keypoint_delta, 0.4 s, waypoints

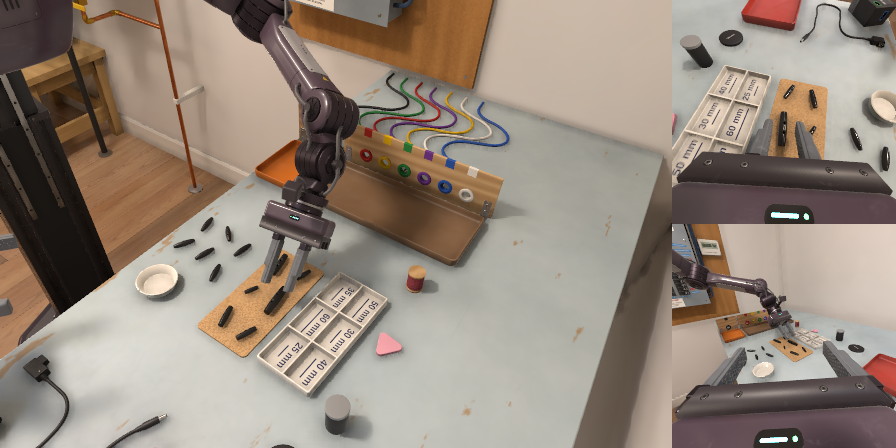R -411 489 423, 92 8 38, 38 -1 -93, 110. L -76 626 538, -31 71 -63, -90 0 44, 32. Camera 1455, 2 68 73, 100 -3 0

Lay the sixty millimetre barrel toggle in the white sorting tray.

R500501500500499499500499499 L496518490
